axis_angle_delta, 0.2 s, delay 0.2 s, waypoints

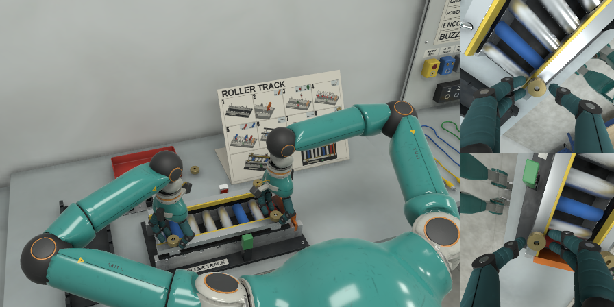R 393 -17 113, 0 0 -100, 94 34 0, 37, tips 0 -27 146, 12 26 147, -12 27 147. L 390 258 112, 1 0 -100, -77 -64 -1, 36, tips 0 27 146, 12 -26 147, -12 -26 147. Base. Camera -399 370 1003, 75 -25 -62, -31 -95 0

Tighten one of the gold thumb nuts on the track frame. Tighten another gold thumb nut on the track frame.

right position: 0.0 0.0 0.0; rotation: 0.00 0.00 1.00 51.7; gripper: 3.7; thumb: 0.0 0.0 0.0; index: 0.0 0.0 0.0; middle: 0.0 -0.1 -0.1
left position: -0.1 0.0 0.1; rotation: -0.01 0.00 1.00 51.6; gripper: 3.6; thumb: 0.0 0.1 0.0; index: 0.0 0.0 0.0; middle: 0.0 -0.1 0.0
base: 0.1 0.1 0.0
